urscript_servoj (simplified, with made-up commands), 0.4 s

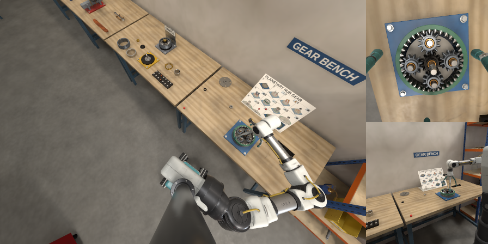R joints 72 48 -85 111 75 -86 108, 544 -203 108, 1 0 -100, 71 -71 1, 175, tips 0 -99 198, 86 50 198, -86 50 198. Torso joints 475. Base. Camera 22 25 1124, 29 22 -93, 60 -80 0
servoj([1.2635, 0.8432, -1.4891, 1.9346, 1.3124, -1.5003, 1.8802])
rq_move(0)
set_thumb([0.000, -0.099, 0.198])
set_index([0.086, 0.050, 0.198])
set_middle([-0.086, 0.050, 0.198])
set_torso([0.475])
set_base([0.000, 0.000, 0.0000])

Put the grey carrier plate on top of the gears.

servoj([1.2639, 0.8706, -1.4912, 1.9621, 1.3187, -1.5014, 1.8807])
set_middle([-0.086, 0.049, 0.199])
set_base([0.000, 0.000, 0.0001])
